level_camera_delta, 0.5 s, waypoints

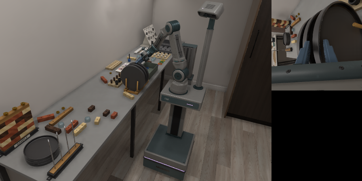R 36 721 1782, -74 54 -39, 25 77 59, 28. Base. Camera 980, 2 50 87, 100 -3 0

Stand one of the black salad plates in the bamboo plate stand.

R499499498 B500500500
